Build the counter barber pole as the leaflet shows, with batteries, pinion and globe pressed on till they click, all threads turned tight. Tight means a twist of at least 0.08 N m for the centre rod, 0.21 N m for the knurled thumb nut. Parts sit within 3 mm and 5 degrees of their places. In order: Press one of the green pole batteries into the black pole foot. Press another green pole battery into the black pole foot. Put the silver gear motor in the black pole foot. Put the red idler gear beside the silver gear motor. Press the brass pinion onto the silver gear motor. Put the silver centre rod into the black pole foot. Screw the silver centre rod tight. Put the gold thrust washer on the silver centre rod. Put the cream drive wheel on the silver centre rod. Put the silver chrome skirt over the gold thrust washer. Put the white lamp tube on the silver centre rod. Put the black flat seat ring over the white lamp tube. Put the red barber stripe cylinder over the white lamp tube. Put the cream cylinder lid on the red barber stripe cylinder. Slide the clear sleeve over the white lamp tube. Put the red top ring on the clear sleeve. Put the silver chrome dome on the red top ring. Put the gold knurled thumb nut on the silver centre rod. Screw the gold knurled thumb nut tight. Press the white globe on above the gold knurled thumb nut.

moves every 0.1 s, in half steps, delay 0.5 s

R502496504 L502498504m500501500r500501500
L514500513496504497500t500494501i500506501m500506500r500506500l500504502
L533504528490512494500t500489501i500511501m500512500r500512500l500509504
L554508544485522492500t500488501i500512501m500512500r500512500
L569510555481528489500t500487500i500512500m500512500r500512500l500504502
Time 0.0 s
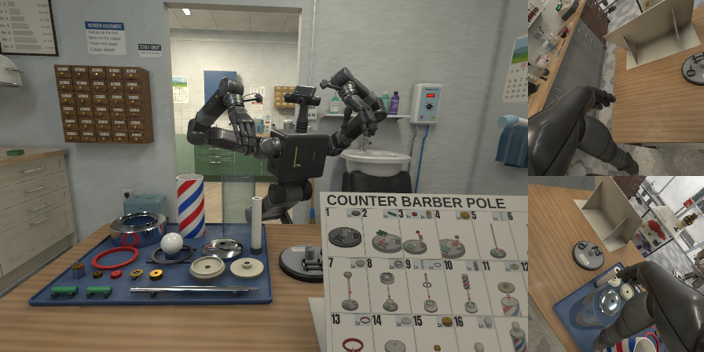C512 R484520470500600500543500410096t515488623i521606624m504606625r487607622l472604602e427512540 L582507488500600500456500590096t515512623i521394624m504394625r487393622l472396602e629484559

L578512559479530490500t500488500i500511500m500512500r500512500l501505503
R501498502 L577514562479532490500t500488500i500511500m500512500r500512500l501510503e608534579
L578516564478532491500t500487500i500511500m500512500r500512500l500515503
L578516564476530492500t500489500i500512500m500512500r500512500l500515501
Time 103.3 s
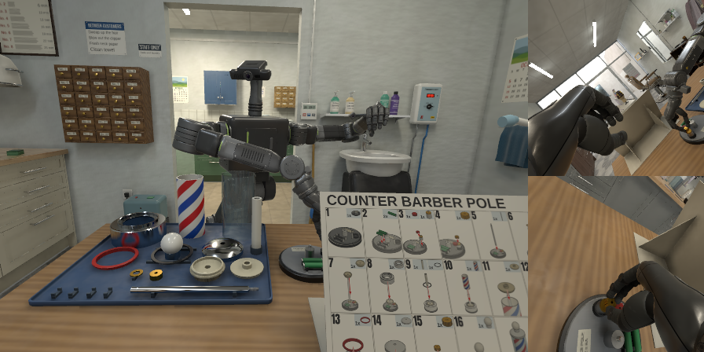C512 R545577418503600501592498460009t515534623i524558625m507557625r490543556l478542551e446510439 L596505484475571434536570562016t515469624i521438625m504438626r488438622l472435609e616512602

hold
R496502500501500502500i497491497m500496499
Rt501506499i499496499m500498500
Rt499500500i501500500m500501500
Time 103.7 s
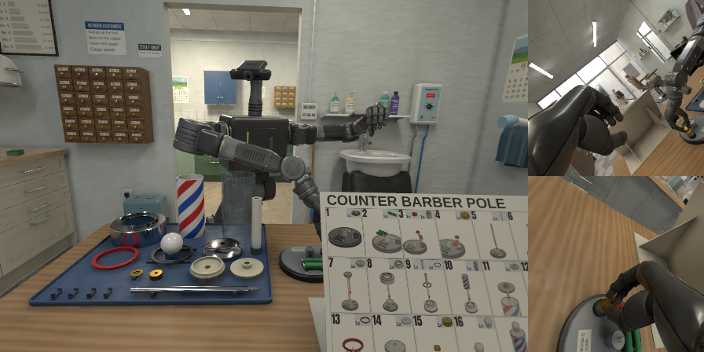C512 R545578418503600500592498461009t516533624i524557625m506556625r490543556l478542551e446510439 L596504484475571434536570562016t515469624i521438625m504438626r488438622l472435609e616512602

R496500500t500499500i501500500
Rt500499500i500501500m500502500
R496496500t501498500i499502500m500502500
R498492501t500497499i499504499m500504500
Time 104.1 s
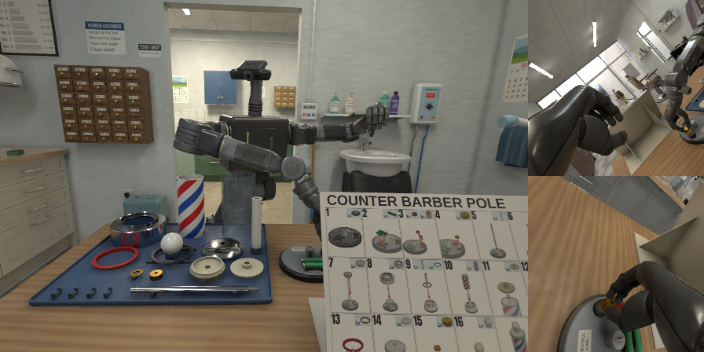C512 R545578418502600500592498461009t516533624i524558626m506556625r490543556l478542551e446510439 L596505484475571434536570562016t515469624i521438625m504438626r488438622l472435609e616512602

R498488501t500494500i499508499m500510500r500500503l500499501
R499484503t500496500m500510500r500500504l501498505
R499486503t500504501i500496500m500496500r500497509l501497509
R499488503t500505500i500496500m500496500
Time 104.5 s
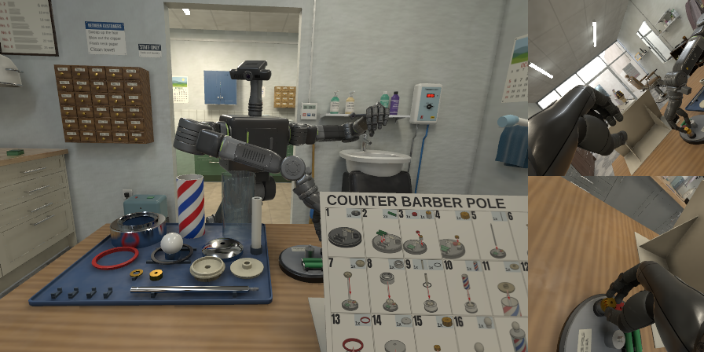C512 R545578418502600500592499461013t515531624i525560626m506558625r490543556l478542551e446510439 L596505484475571434536570562016t515469624i521438625m504438626r488438622l472435609e616512602

Rt500505500i500496500r500498505
R496494502t500505500i500495500m500495500
R496496502t500503500i500496500m500496500
Rt500503500i500495500m500496500
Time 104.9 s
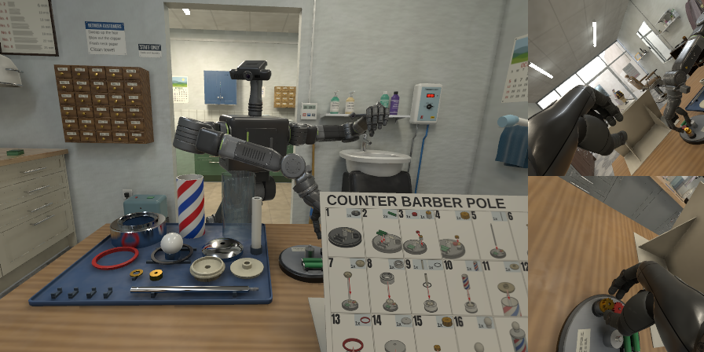C512 R545576418502600500592499461020t515529624i524563625m506564625r490541563l479539557e446509440 L596504484475571434536570562016t515469624i521438625m504438626r488438622l472435609e616512602

Rt500504500i500495500m500495500
R498498501
R498500501t499504500i500495500m500495500
R498506501t499504500i500496500m500496500
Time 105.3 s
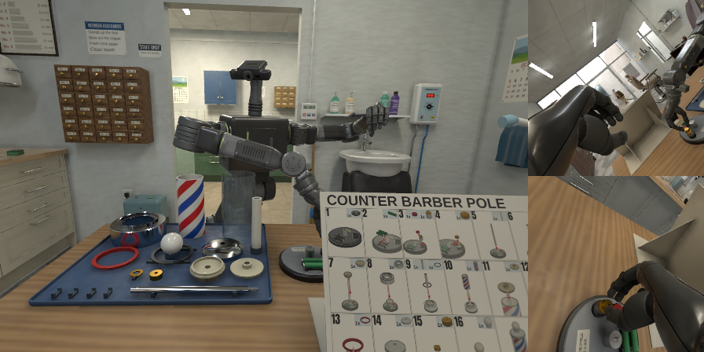C512 R545575418502600500592499461009t515534624i524558625m506558625r490540566l479539560e446509439 L596504484475571434536570562016t515469624i521438625m504438626r488438622l472435609e616512602

R498510501t500504500
R498512501t500504500m500498500
R498508501t500501499i499498499
R496510502t501506498i499496499m500497499r500500499l500501499
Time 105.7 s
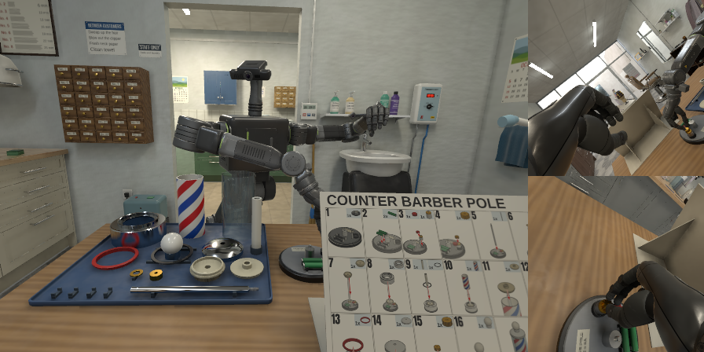C512 R545575418502600500592499461001t515537624i524554626m506554625r490540566l479539560e446509440 L596504484475571434536570562016t515469624i521438625m504438626r488438622l472435609e616512602

R496512502t501507497r500500497l500500498
R496516502500500500500l501500497
R496518502i499497499r500500497l501500497
R496518502r500501498
